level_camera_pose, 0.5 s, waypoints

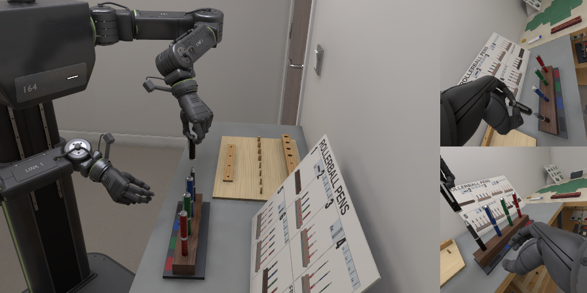R -177 543 776, 80 53 28, 32 0 -95, 26, tips 13 20 104, 20 58 105, 5 59 105, -8 34 55, -18 33 50. L -57 402 789, -1 100 1, -63 -1 78, 4, tips 15 -27 91, 16 -50 92, 5 -38 53, -9 -35 47, -18 -35 43. Base. Camera 616, 1 46 89, 100 -2 0
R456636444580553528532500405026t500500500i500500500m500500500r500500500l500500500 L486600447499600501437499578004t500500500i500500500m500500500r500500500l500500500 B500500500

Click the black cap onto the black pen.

L486602447499600501437499578000t502482490i503517488
